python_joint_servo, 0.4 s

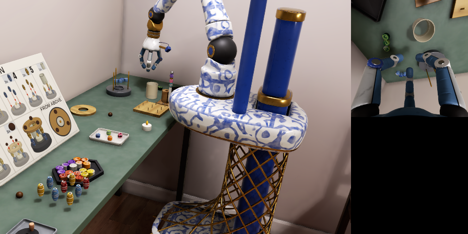R joints 41 28 11 111 -6 37 -75, 442 -234 909, 8 -2 -100, 67 74 4, 32, tips 0 -24 146, 21 12 147, -21 12 146. Torso joints 538. Base. Camera -198 1416 1405, 26 -89 -39, -94 -32 10
arm.servo_j([0.723, 0.490, 0.192, 1.939, -0.104, 0.646, -1.309])
arm.gripper.move(0.032)
arm.move_thumb(0.000, -0.024, 0.146)
arm.move_index(0.021, 0.012, 0.147)
arm.move_middle(-0.021, 0.012, 0.146)
torso.move(0.538)
base.move(0.000, 0.000, 0.000)

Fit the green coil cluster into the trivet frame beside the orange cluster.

arm.servo_j([0.789, 0.739, 0.136, 1.680, -0.137, 0.727, -1.370])
arm.move_middle(-0.020, 0.012, 0.146)
